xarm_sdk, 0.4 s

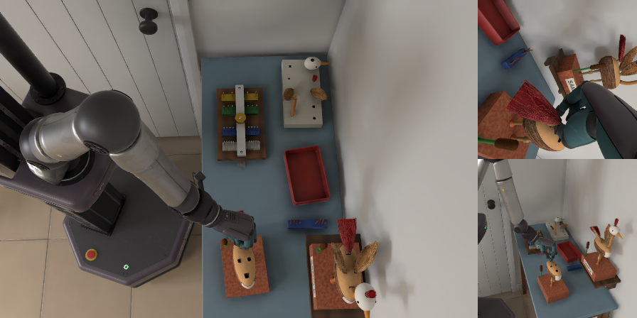R 525 -40 988, 28 -44 -86, 91 39 9, 0, tips 9 44 120, 18 52 122, 6 44 71, -10 40 62, -22 40 55. Base. Camera 569 -197 2178, -10 29 -95, 95 32 0
arm.set_servo_cartesian([524.7, -40.2, 988.2, 173.8, 30.6, 110.2])
arm.set_gripper_position(0)
arm.move_thumb(8.6, 44.0, 120.0)
arm.move_index(17.7, 51.6, 121.7)
arm.move_middle(6.1, 43.5, 70.7)
arm.move_ring(-9.7, 40.1, 62.0)
arm.move_little(-21.7, 39.9, 55.3)
base.move(0.0, 0.0, 0.0)

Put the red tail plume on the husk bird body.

arm.set_servo_cartesian([525.2, -41.7, 990.8, 173.9, 30.7, 110.3])
arm.set_gripper_position(160)
arm.move_thumb(15.4, 24.3, 124.5)
arm.move_index(15.4, 67.5, 125.8)
arm.move_middle(5.9, 43.8, 74.6)
arm.move_ring(-10.3, 40.3, 65.7)
arm.move_little(-21.5, 39.6, 58.4)
